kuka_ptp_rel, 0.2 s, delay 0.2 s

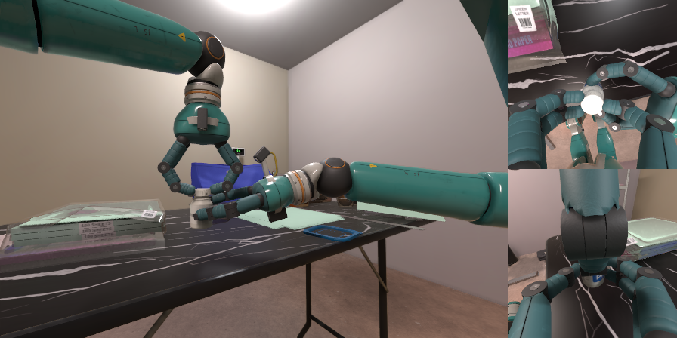R joints 27 71 5 122 -57 37 -144, 489 -178 69, 40 89 -24, 91 -41 0, 28, tips 0 -22 144, 12 23 146, -12 22 146. L joints 134 11 -66 59 -89 101 -33, 491 -173 96, -1 1 -100, -36 -93 -1, 21, tips 0 21 130, 12 -18 130, -12 -18 131. Torso joints 267. Camera 158 -50 127, 83 -56 4, -56 -83 0

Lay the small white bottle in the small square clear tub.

R: GRIP(12.6)
L: PTP_REL {A1 -0.11, A2 0.20, A3 -0.02, A4 0.29, A5 0.01, A6 -0.17, A7 -19.13}
L: GRIP(6.9)
L: SET_thumb({thumb_x 0.0, thumb_y -1.0, thumb_z 0.0})
L: SET_index({index_x 0.0, index_y 1.0, index_z -0.1})
L: SET_middle({middle_x 0.0, middle_y 2.0, middle_z -0.1})
